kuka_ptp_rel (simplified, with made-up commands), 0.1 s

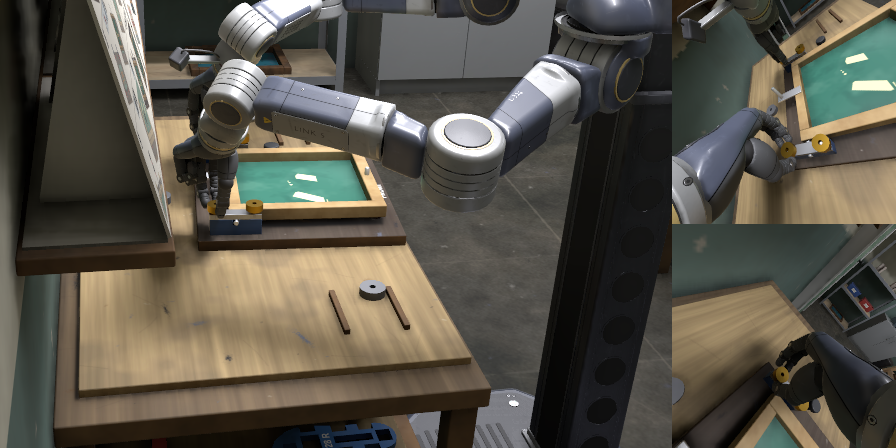R joints 17 84 -87 72 52 -112 120, 572 -164 79, 0 0 -100, 32 -95 1, 22, tips 14 28 125, 24 66 125, 6 64 126, -10 43 56, -22 41 51. L joints 31 80 -79 63 103 -69 -49, 589 98 80, 0 0 -100, -25 97 0, 22, tips 16 -28 124, 24 -65 126, 7 -65 126, -10 -43 56, -22 -42 51. Torso joints 510. Base. Camera 735 1411 727, -22 -86 -46, -97 22 5

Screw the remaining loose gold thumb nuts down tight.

R: PTP_REL {A1 3.04, A2 0.94, A3 -1.14, A4 4.36, A5 -0.44, A6 4.82, A7 -5.91}
R: GRIP(30.6)
R: SET_thumb({thumb_x 0.0, thumb_y -1.4, thumb_z 0.0})
R: SET_middle({middle_x 0.6, middle_y 1.9, middle_z -0.5})
R: SET_ring({ring_x 0.1, ring_y -0.9, ring_z 2.8})
R: SET_little({little_x -0.1, little_y -1.5, little_z 1.6})
L: PTP_REL {A1 1.79, A2 1.03, A3 -2.33, A4 4.81, A5 -5.08, A6 4.48, A7 13.03}
L: GRIP(30.5)
L: SET_index({index_x 0.1, index_y -1.5, index_z 0.4})
L: SET_middle({middle_x 0.1, middle_y -0.9, middle_z 0.3})
L: SET_ring({ring_x 0.3, ring_y 2.0, ring_z 2.9})
L: SET_little({little_x -0.2, little_y 0.7, little_z 1.8})
SET_torso({t1 -0.9})
